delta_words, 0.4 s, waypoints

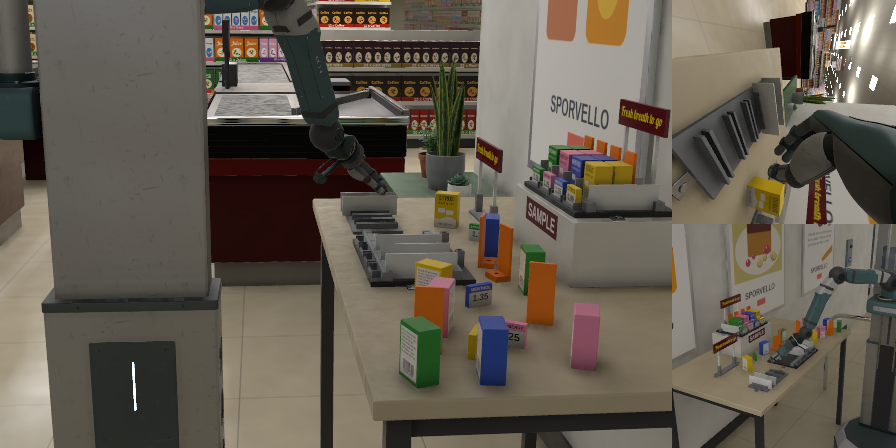R 108 407 2012, 71 70 10, -8 -6 99, 15, tips 15 32 125, 21 62 125, 4 61 125. Base. Camera 1348, 0 24 97, 100 -1 0

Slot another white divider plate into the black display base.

R up 1 near 1 close 1t500499500i500500500m500500500 B578501508
